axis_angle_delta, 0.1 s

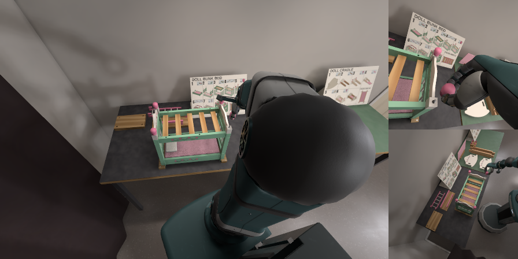R 384 -245 397, 9 8 -99, 65 -76 0, 20, tips 15 28 124, 21 65 126, 4 61 126. Base. Camera 8 139 895, 57 -29 -77, -45 -89 0

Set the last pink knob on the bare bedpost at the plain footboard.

position: -0.1 -0.6 -2.5; rotation: -0.42 0.75 -0.52 0.4; gripper: 0.5; thumb: 0.1 1.2 -0.3; index: -0.1 -0.9 -0.2; middle: 0.0 -0.3 -0.1
base: 0.0 0.0 0.0
